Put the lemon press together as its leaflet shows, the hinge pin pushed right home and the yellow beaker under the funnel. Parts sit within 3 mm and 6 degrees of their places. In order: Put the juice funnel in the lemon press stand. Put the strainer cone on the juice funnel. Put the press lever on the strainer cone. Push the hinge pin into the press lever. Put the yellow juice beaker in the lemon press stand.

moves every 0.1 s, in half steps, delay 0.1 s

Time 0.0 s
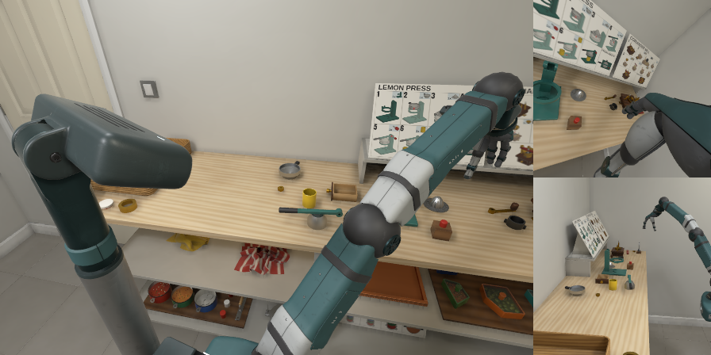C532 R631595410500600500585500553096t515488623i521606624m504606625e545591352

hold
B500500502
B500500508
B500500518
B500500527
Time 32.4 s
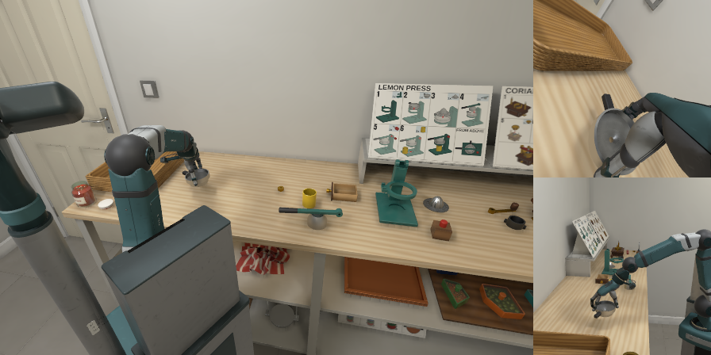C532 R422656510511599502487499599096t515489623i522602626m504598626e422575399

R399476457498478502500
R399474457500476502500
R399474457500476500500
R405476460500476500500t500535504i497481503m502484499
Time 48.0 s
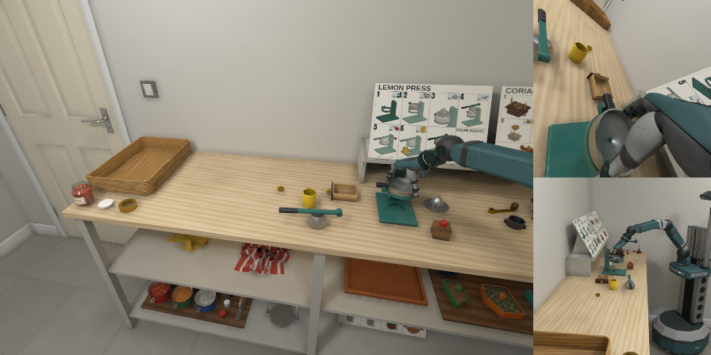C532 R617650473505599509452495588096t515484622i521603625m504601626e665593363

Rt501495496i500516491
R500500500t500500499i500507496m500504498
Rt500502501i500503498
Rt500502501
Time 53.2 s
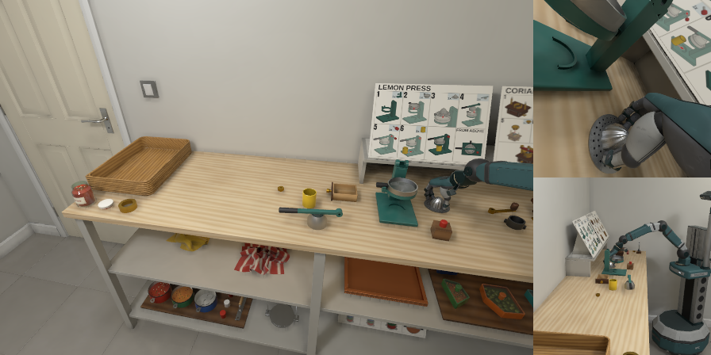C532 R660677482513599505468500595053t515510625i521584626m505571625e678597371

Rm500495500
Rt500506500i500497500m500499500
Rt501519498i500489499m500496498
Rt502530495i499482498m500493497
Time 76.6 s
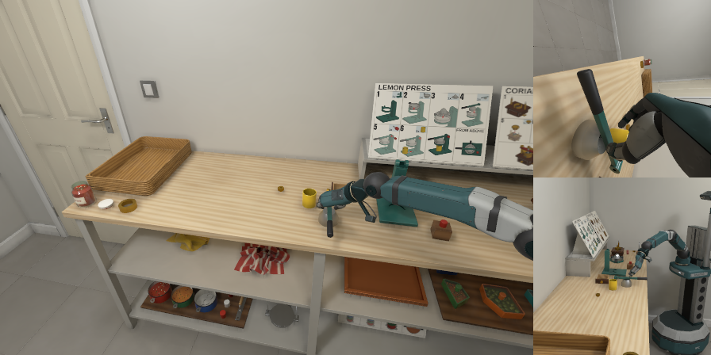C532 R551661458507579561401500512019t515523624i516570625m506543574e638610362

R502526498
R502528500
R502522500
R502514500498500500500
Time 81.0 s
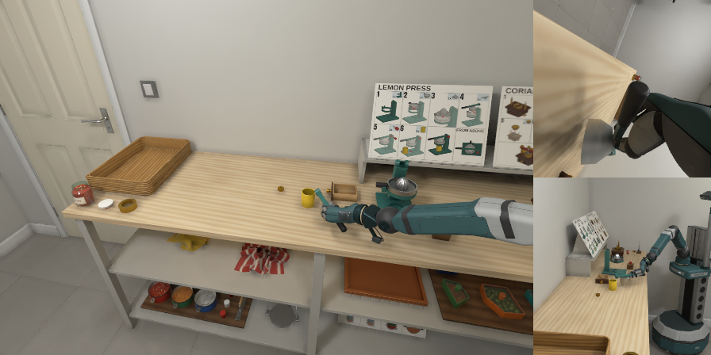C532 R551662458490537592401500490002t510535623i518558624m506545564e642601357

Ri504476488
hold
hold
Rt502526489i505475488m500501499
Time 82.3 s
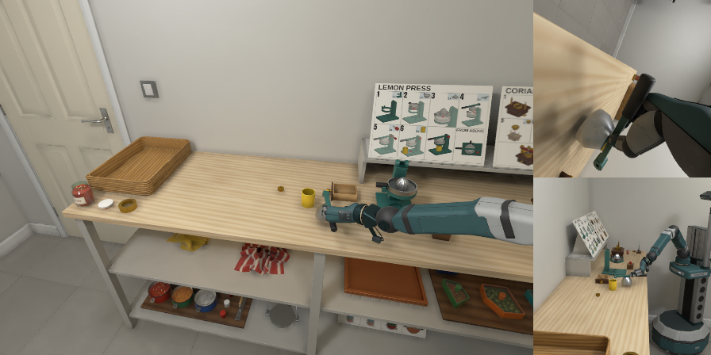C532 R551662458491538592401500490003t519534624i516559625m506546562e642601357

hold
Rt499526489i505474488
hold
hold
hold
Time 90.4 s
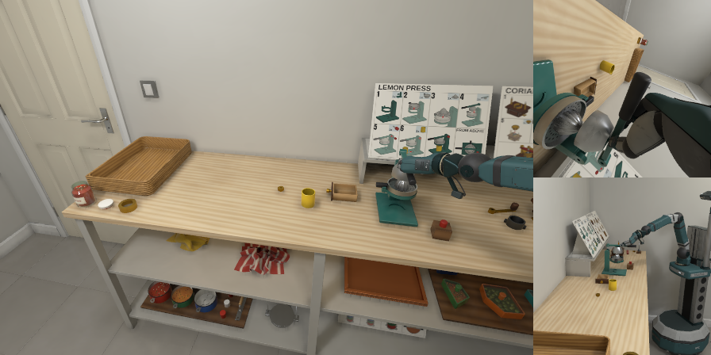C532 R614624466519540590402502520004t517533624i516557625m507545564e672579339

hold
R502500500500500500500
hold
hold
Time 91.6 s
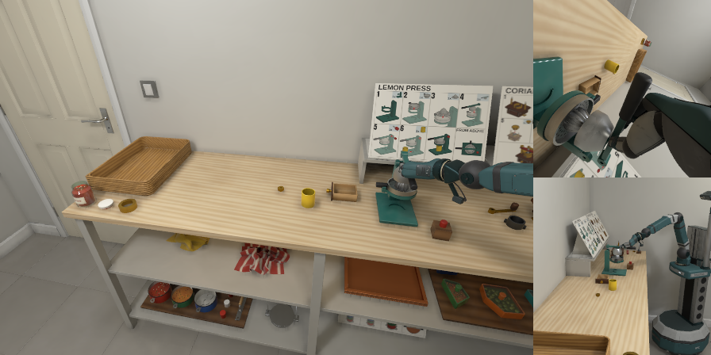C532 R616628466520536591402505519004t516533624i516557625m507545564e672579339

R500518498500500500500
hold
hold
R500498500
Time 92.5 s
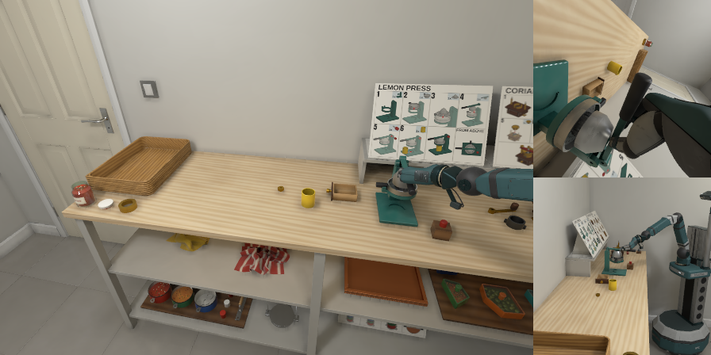C532 R616632466520536591402504519003t515533624i516557625m507545563e672579340

R504516501501502506500
R502514500499502506500
R502512500
R502508498500502502500
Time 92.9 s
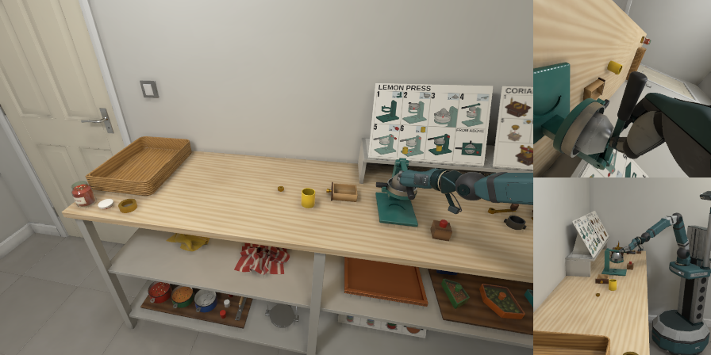C532 R616636466520537591402501521003t515533624i516557625m507545563e672580341

hold
hold
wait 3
R502502500t502514495i503485494
Rt501500500i500499500
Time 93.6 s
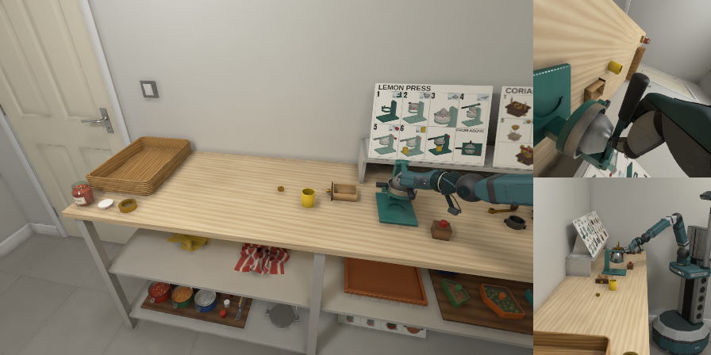C532 R616637466520538591402500521003t515533624i516557625m507545563e672580341

Rt500498500i499502500
Rt500497500i499504500
R500500500t500492500i499511500m500500502
Rt500491500i499512500m500497504
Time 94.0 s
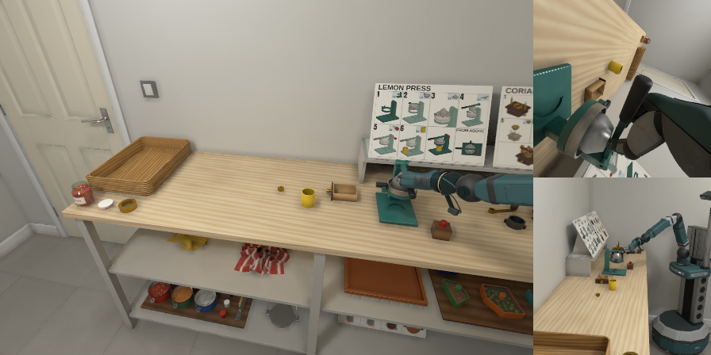C532 R616637466520538591402500521007t515530624i516559626m507545563e671580341

R500500500500500500500t500495500i499508500m500500505
Ri500502500m500500506
Rt500501500m499500506
Rm500500502
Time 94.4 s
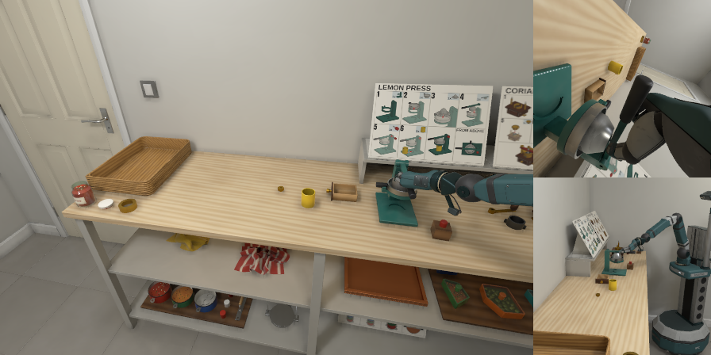C532 R616637466520538591402500521019t515523624i515570626m507544568e671580341

Rm500500502
Rm500500502
Rm500499503
Rm500500502
Rm500500502
R499490494
R499472479500498500500
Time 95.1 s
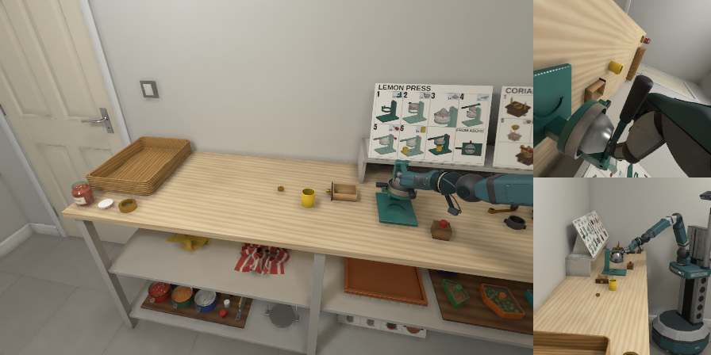C532 R616637466520538591402500521018t515524624i515570626m507543573e671580341

R506456463t501496500i500505500
R517450451498500500500
R539466447496502501500
R565498449496508501500t500498500
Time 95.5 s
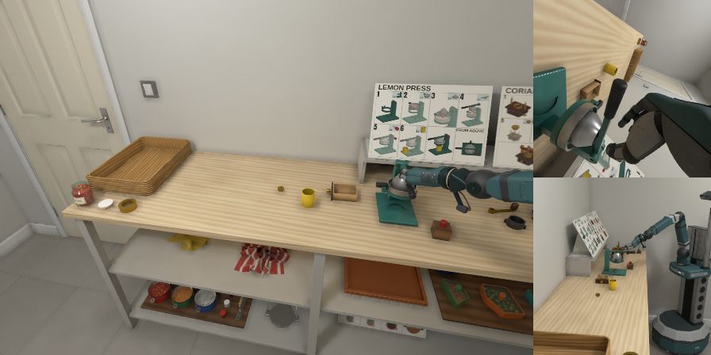C532 R618629459519538591402500520022t515521624i515573626m507543574e675577333

R578532456498510502500
R576558464498512502500
R567576468498510502500
R552588469498508500500
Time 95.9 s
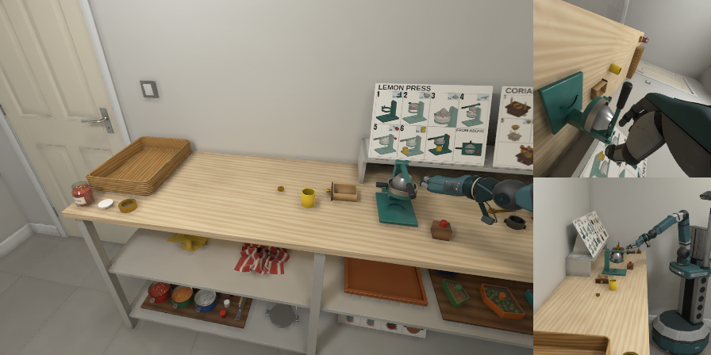C532 R630632450523540589403499525025t515519624i515575626m507543574e681574323

R542594470
R530594474498504498500
R521578480
R516556485
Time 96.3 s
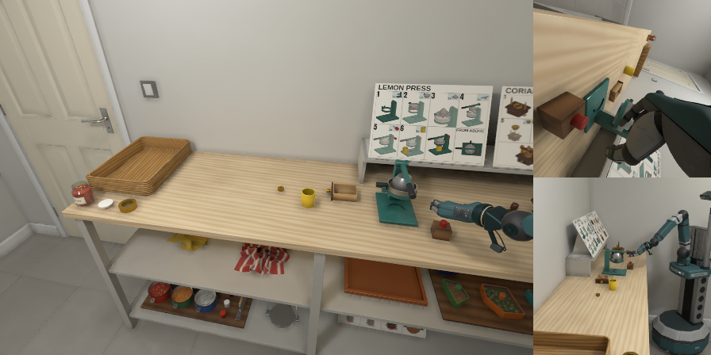C532 R641651443527540587405499530025t515519624i515575626m507543574e681575325

R510534490
hold
hold
hold
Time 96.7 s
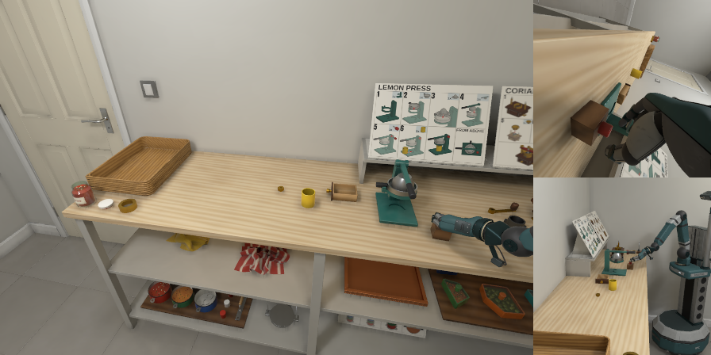C532 R643662440528541587405500531025t515519624i515575626m507543574e680575329

hold
hold
R500512500
R500524502
R500526502
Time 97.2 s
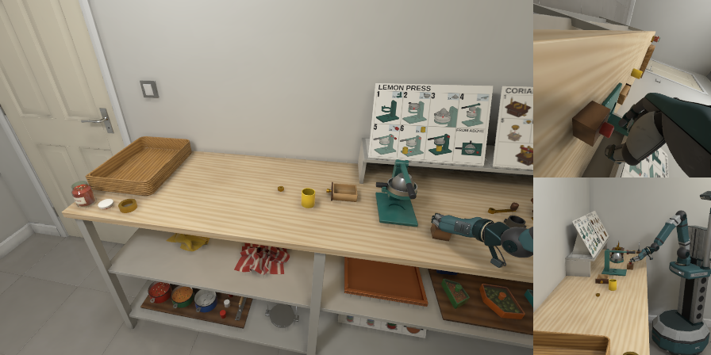C532 R644663440528541587405500531025t515519624i515575626m507543574e680575329

R502520500
R502510500
R500504500
hold
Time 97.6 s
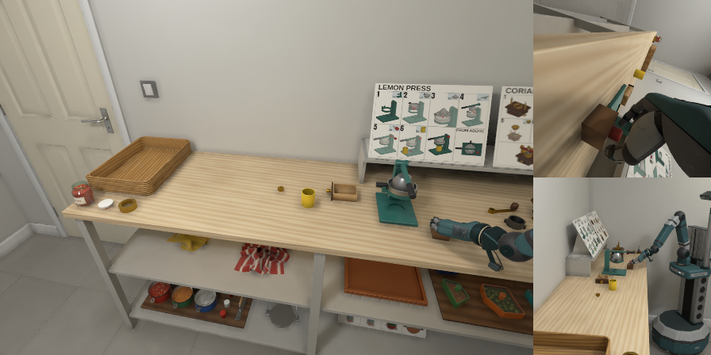C532 R644667441528541587405500531025t515519624i515575626m507543574e678576333

Rt500505500i500494500
hold
Rt500505500i500494500
Rt500504500i500494500
Rt500504500i500494500
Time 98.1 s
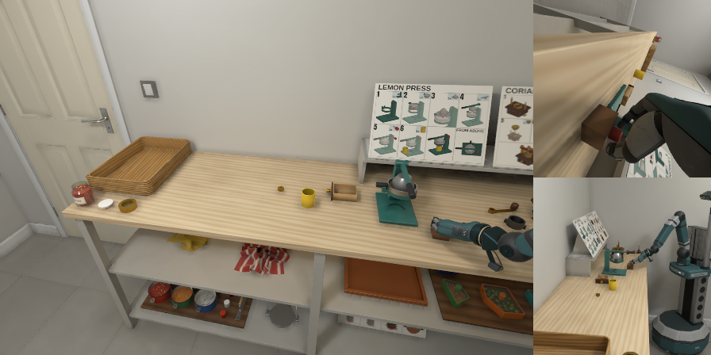C532 R644667441528541587405500531018t515524624i515569626m507543574e678576333

Ri500494500
Rt499504500i500493500
Rt499504500i500494500
Rt500504500i501493500
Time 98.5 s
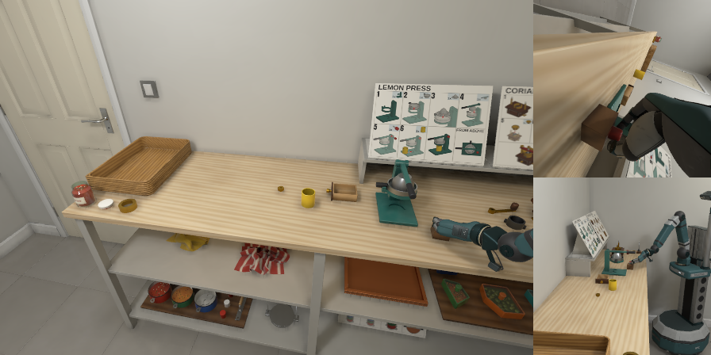C532 R644667441528541587405500531010t515527624i516562626m507543574e678576333

Rt501506498i501492497m500500499
Rt502517495i503482493m500500497
Rt503527490i505473487
R500498500t503530488i505472486m500500497
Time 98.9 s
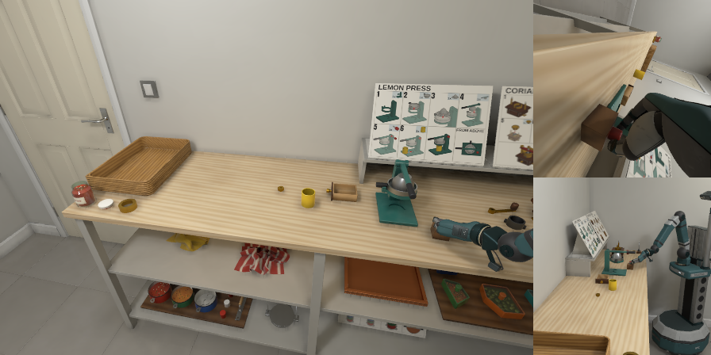C532 R644667441528541587405500531008t515528624i516559626m507543574e678576333

R500484500t503530488i506472486m500500497
R500468500i505471486m500500497
R500458498m500500497
R500456500m500500497
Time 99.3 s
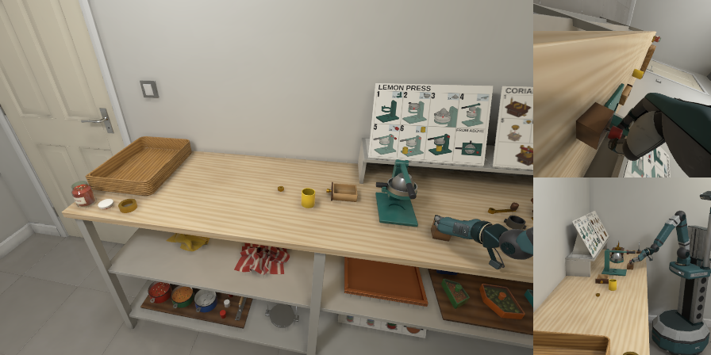C532 R643664441528541587405500531006t515530624i516559625m507543570e679576330

R500462500
R500474500m500500497
R500486500
Rm500500497
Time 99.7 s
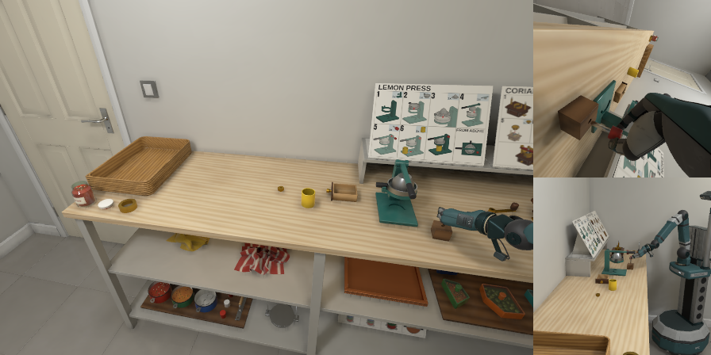C532 R643656440528541587405500531006t515530624i516559626m507544567e681574324

hold
hold
R508488502493506511500m500501499
R516478502487512522500
R520470502484516525500
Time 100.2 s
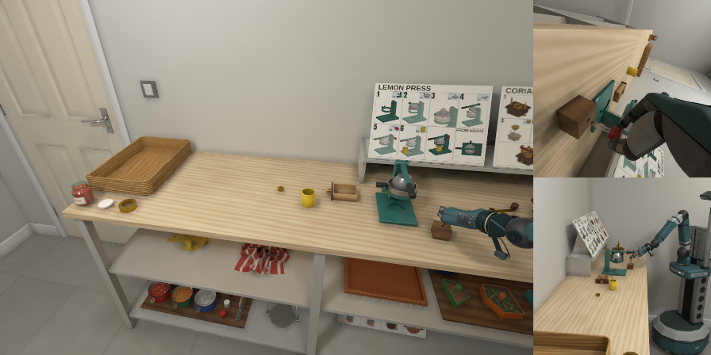C532 R644655441529543586405498533006t515530624i516559626m507544564e682574323

R520470502484518527500
R521472507484520527500
R520474513484520527500
R518476520484520527500
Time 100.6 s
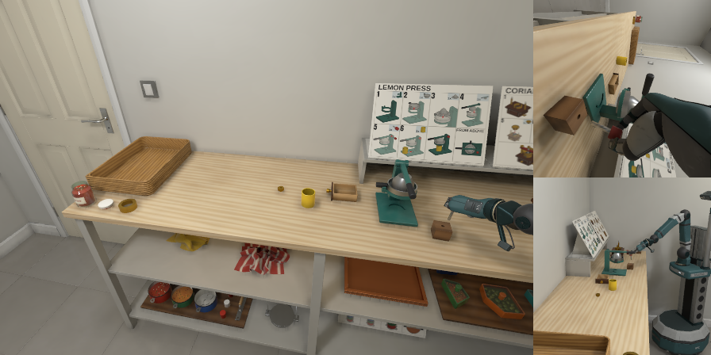C532 R648649441529559576412485545007t515530624i516559626m507544563e684574319

R517478524484520527500
R516482530484522527500
R515484534486522527500
R516484538486522526500
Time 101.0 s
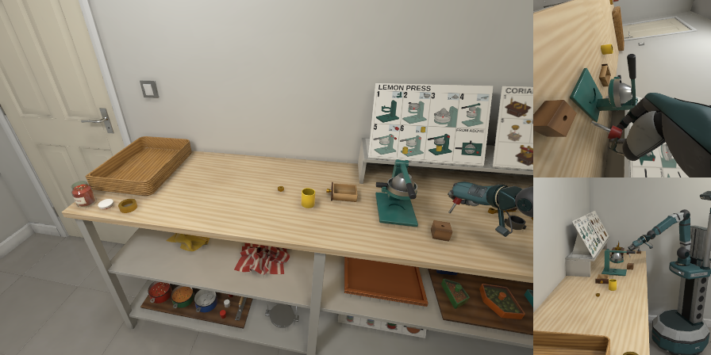C532 R651645445526571565423475558007t515530624i516559626m507544563e684574320

R513484540486522526500
R513486542488522526500t504529489
R513488544488522526500
R512488546488522526500
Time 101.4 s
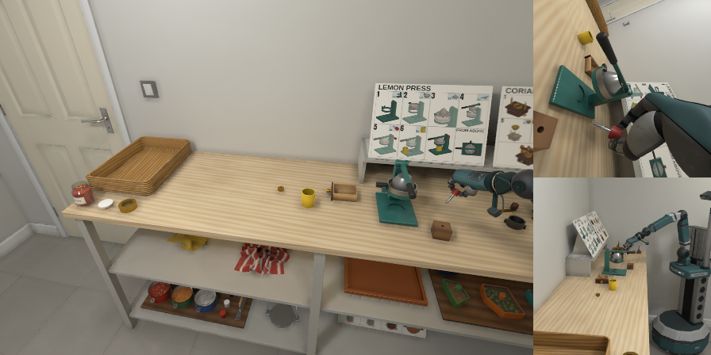C532 R654642454519584551441468574007t515530624i516559626m507544563e683575327

R514488548488522526500
R514490548488524526500
R512490548488524526500
R508490547488524526500
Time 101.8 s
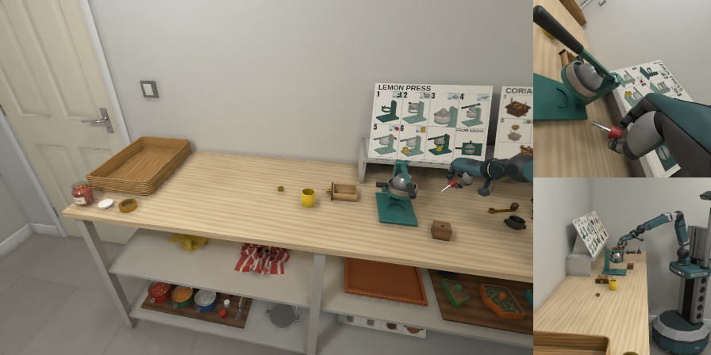C532 R656640462511591541459466585007t515530624i516559626m507544563e682577336

R505490548488524526500
R504492546488522526500
R502492544490522526500
R497492542490524526500
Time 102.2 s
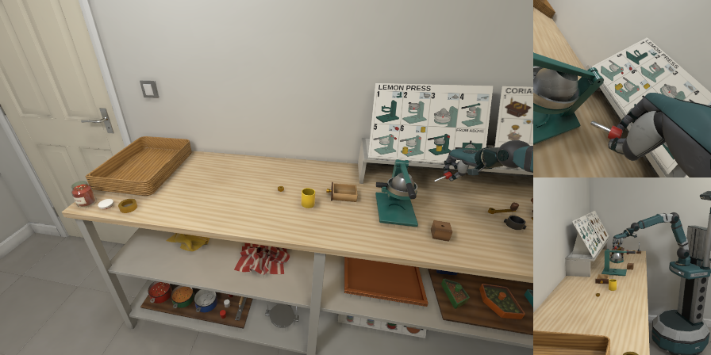C532 R656639473496595529483470594007t515530624i516559626m507545563e681580346

R493494539488522526500
R486496536488522526500
R476496532488522528500t505529488i505471486
R463498527488522528500
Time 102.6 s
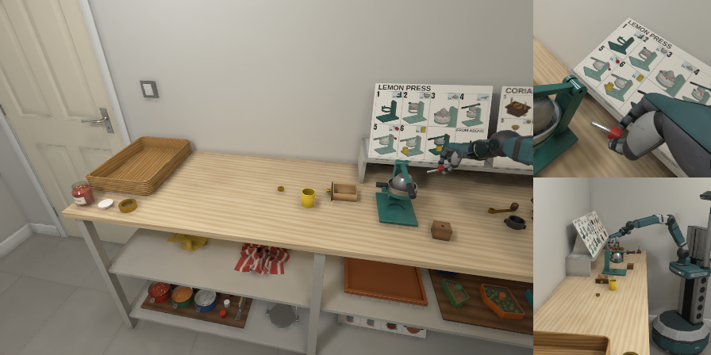C532 R654637481482596522504478597007t515530624i516559626m507544563e680585355

R454500522488520528500
R457500517489516522500
R466500515492514519500
R480500508
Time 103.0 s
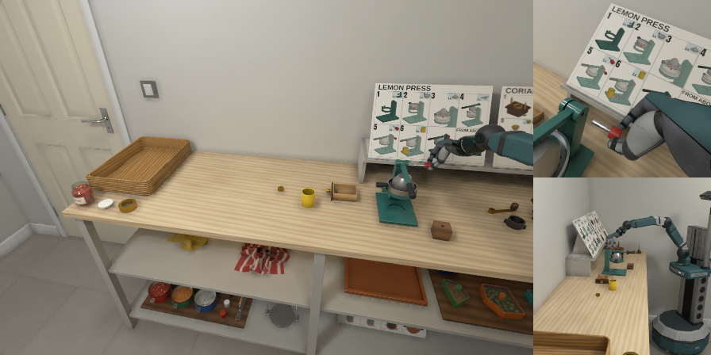C532 R646637486467593517521489597007t516530624i516559626m507544563e677590362

R491500502499502504500
hold
hold
hold
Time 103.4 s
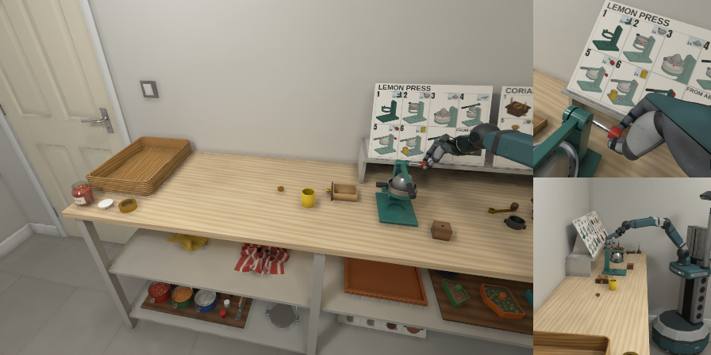C532 R642637487462591516526493596007t517530624i516559626m507544563e676591363

hold
R500500498511496496500
R501500496522492495500
R499500494522492495500
R499502496517494496500
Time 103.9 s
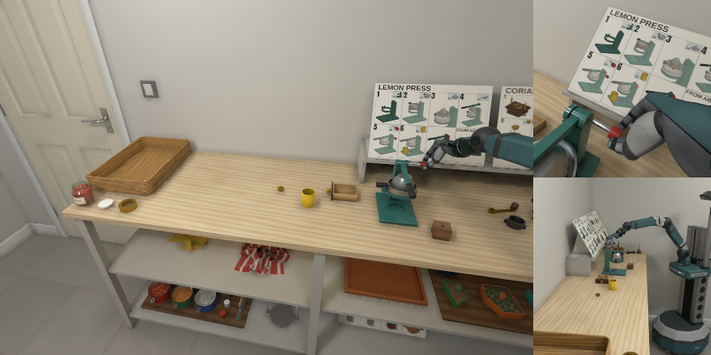C532 R642637487463590522523485596007t517530624i516559626m507544563e676589361

R498502498515494495500
R498500498515494497500
R494498499
R487500501500498500500t502529489
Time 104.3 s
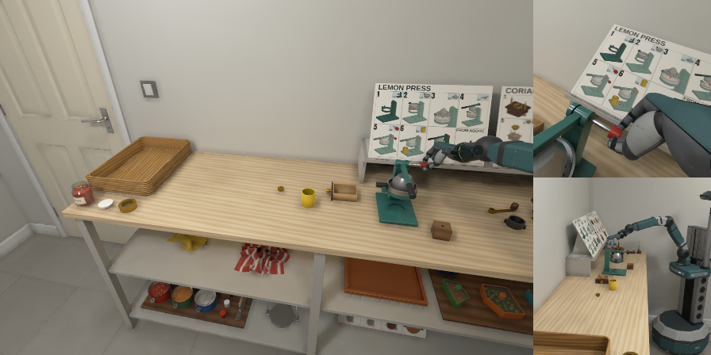C532 R642637487465589531518474595007t517530624i516559626m507545563e677587357

R485500505494498501500
R482500506491500502500
R482500506491500502500
R483500504491500502500
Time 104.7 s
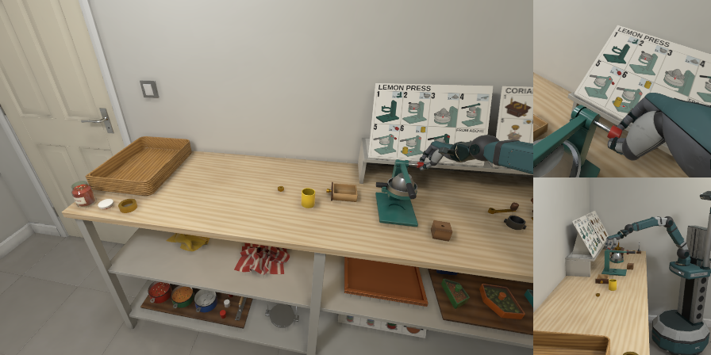C532 R639637487464589529517476595007t517530624i516559626m507544563e676588359

R483498504493500503500
R481498504493500503500
R480500506494500501500
R480500506494500501500
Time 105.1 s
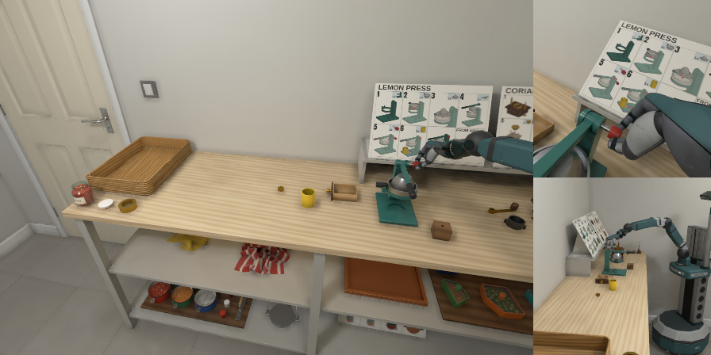C532 R635637488463590524518481597007t517530624i516559626m507544563e674590362

R483500504494500501500
R483500504494500501500
hold
hold
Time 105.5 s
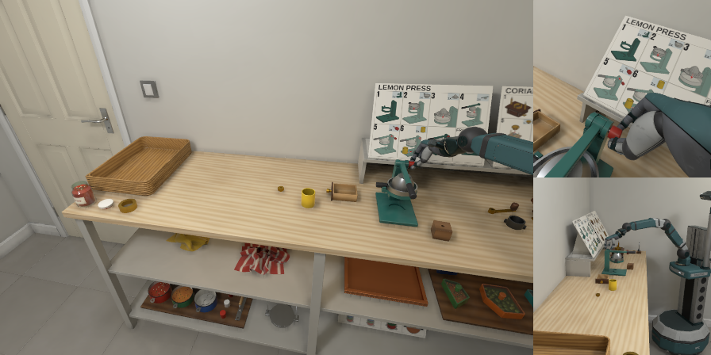C532 R631637489462591519517486598007t517530624i516559626m507545563e672593365

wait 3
Rt501515495i503484494
Rt500499500i500499500
Rt500498500i500502500
Rt500496500i499504500
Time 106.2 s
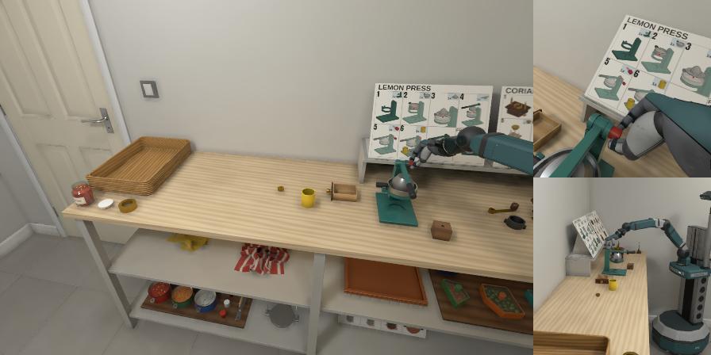C532 R631637489462591519517487598008t516529624i516560626m507545563e672593365

R498500500t500491500i500512499m500500502
Rt500490500i500514499m500499505
Rt499495500i500509499m500499504
Rt499500500i500503500m500499507
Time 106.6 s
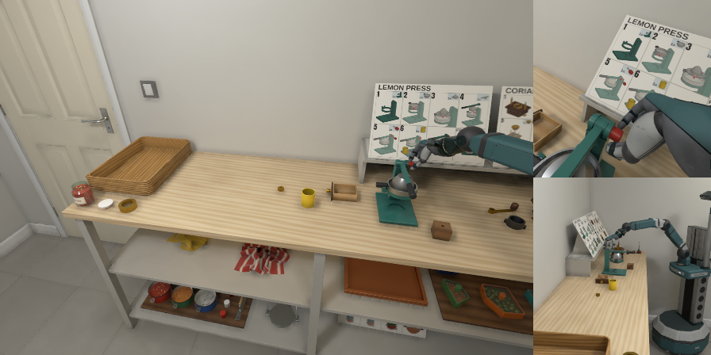C532 R631637489462591519517487598021t516521624i515570625m507544565e672593365

Ri500499500m499500506
Rm499500506
hold
hold
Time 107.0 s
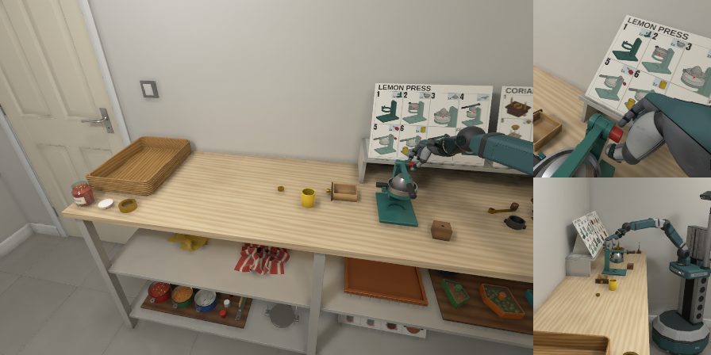C532 R631637489462591519517487598022t515521624i515573625m506543573e672593365

R522494495500502500500
R542490487501502496500
R549486482507494487500
R541484481511486478500
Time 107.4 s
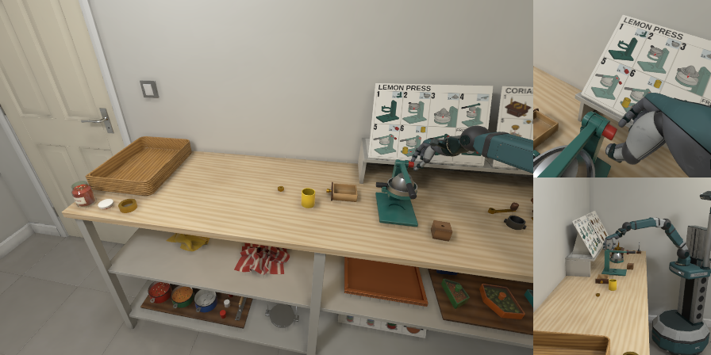C532 R635636488463591520518486597022t515521624i515573625m506543574e674592363

R517478471512480476500
R492474461510476476500
R473468455510474476500
R464466453512472476500
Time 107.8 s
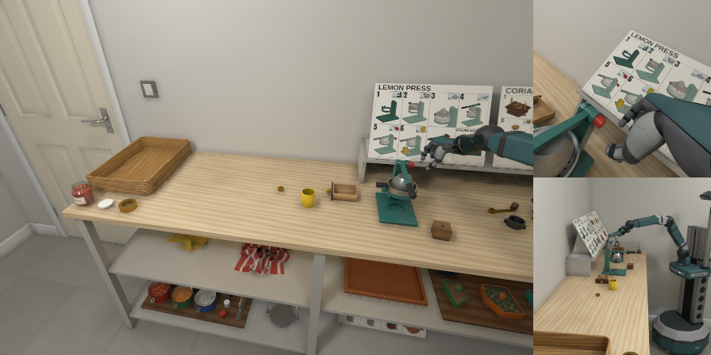C532 R640632482476594524502476597022t515521624i515573625m506543574e676586356

R460466452511472478500
R454466449511472480500
R452466448511472480500
R452464448511472480500
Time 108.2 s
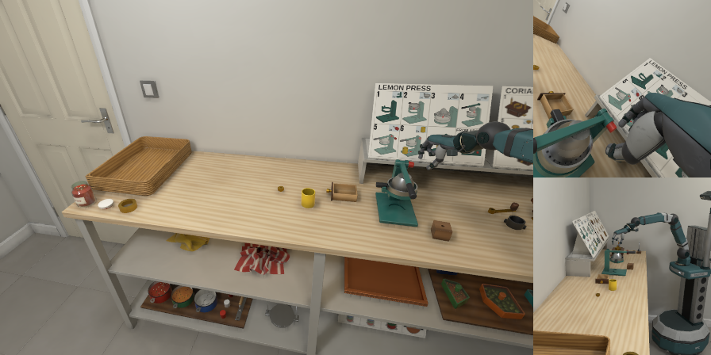C532 R632625472487595528477469593022t515521624i515573625m506543574e675582347

R454466449511472480500
R457468447513472478500
R461472446513472478500
R468474450513474480500
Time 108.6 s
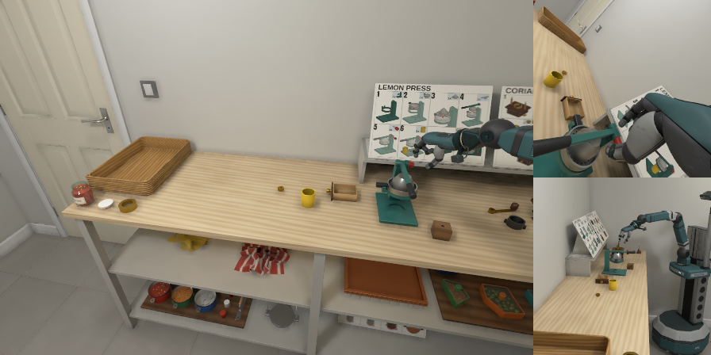C532 R623618461495593535454466582022t515521624i515573625m506543574e676578339

R479482458512480482500
R489490467509484486500
R496496483
R499500494500498498500
